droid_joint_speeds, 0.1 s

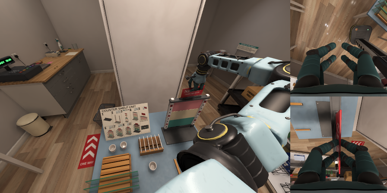R joints 37 114 -50 87 104 -75 9, 318 -659 1239, 8 -13 -99, 86 -48 13, 0, tips 19 -5 130, 19 7 130, -19 7 131, -19 -6 130. L joints 95 133 -84 130 -87 100 -93, 204 499 1226, 0 0 -100, 0 -100 0, 12, tips 19 15 131, 19 -14 131, -19 -14 131, -19 14 131. Torso joints 918. Base. Head -40 40. Camera 116 -55 1628, 59 -49 -64, -64 -77 0

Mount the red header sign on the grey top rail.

[0.00, -0.01, -0.04, 0.03, 0.00, 0.05, 0.04, 1.00, 0.000, 0.000, 0.000, 0.000, 0.000, 0.000, 0.000, 0.000, 0.000, 0.000, 0.000, 0.000, 0.00, 0.00, 0.00, 0.00, 0.00, 0.00, 0.00, 0.89, 0.000, 0.000, 0.000, 0.000, 0.000, 0.000, 0.000, 0.000, 0.000, 0.000, 0.000, 0.000, 0.000, 0.000, 0.000, 0.00, 0.00, 0.00]
